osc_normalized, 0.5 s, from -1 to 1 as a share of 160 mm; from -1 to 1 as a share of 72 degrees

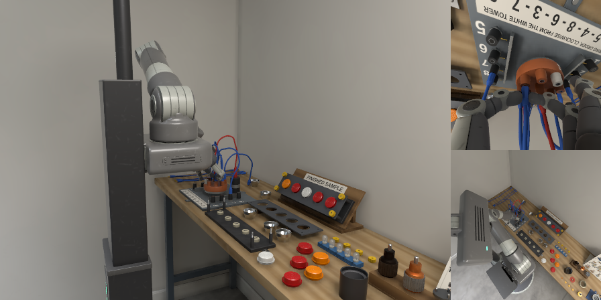R 396 517 101, 49 20 -85, -33 94 3, 9, tips 0 -18 157, 30 94 176, 0 14 159, -30 97 176. Base. Camera -198 -1056 558, 37 91 -18, 93 -38 1

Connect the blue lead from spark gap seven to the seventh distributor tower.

[-0.006, -0.005, -0.049, 0.000, 0.000, 0.000, 1.00, 0.000, 0.006, -0.004, 0.000, 0.000, 0.000, 0.000, 0.002, 0.006, 0.000, 0.000, 0.000, 0.000, 0.000, 0.000]
